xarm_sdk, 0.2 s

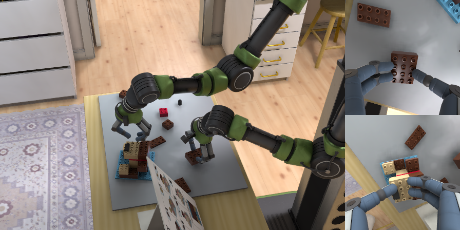R 670 -57 117, -9 3 -100, -94 34 9, 18, tips 0 -18 129, 12 17 131, -12 17 131. L 460 -3 47, 11 1 -99, 35 -94 3, 33, tips 0 26 129, 12 -24 131, -12 -24 130. Base. Camera 733 989 1200, -14 -72 -68, -98 18 0
right.set_servo_cartesian([669.6, -56.8, 116.8, 174.9, -0.3, -110.0])
right.set_gripper_position(123)
right.move_thumb(0.0, -18.3, 129.4)
right.move_index(11.5, 16.9, 130.6)
right.move_middle(-11.5, 17.2, 130.8)
left.set_servo_cartesian([459.6, -2.9, 47.3, 178.1, -6.3, 20.5])
left.set_gripper_position(220)
left.move_thumb(0.0, 25.7, 129.5)
left.move_index(11.5, -24.0, 130.6)
left.move_middle(-11.5, -24.1, 130.4)
base.move(0.0, 0.0, 0.0)

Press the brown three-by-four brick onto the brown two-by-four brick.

right.set_servo_cartesian([637.7, -111.2, 110.8, 175.8, -0.9, -123.4])
right.set_gripper_position(124)
right.move_thumb(0.0, -18.5, 129.4)
right.move_index(11.5, 17.2, 130.6)
right.move_middle(-11.5, 17.4, 130.7)
left.set_servo_cartesian([474.9, -4.3, 68.4, 185.1, -25.5, -3.5])
left.set_gripper_position(119)
left.move_thumb(0.0, 12.0, 122.2)
left.move_index(11.5, -13.7, 126.7)
left.move_middle(-11.5, -14.4, 126.4)
base.move(0.0, 0.2, 0.0)
